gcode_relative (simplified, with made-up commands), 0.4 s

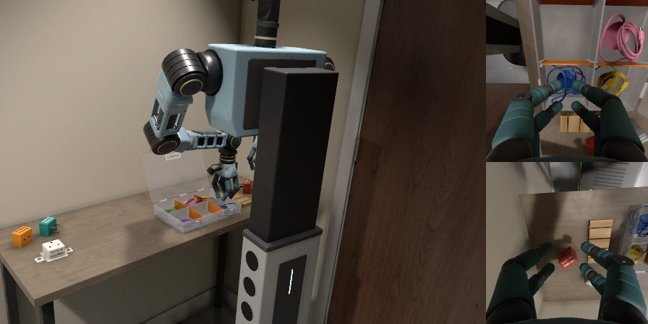R 360 -291 896, 0 0 -100, -10 99 0, 40, tips 19 -28 131, 19 28 131, -19 28 131, -19 -28 131. L 306 -82 833, 0 0 -100, 99 15 0, 13, tips 19 15 131, 19 -15 131, -19 -15 131, -19 15 131. Base. Camera -864 750 1465, 75 -58 -33, -59 -80 8

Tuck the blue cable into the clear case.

T1 G91 G1 X0.0 Y0.0 Z0.0 A0.0 B0.0 C0.0 S39.9
T2 G91 G1 X-0.2 Y0.0 Z-15.0 A0.0 B0.0 C0.0 S13.4
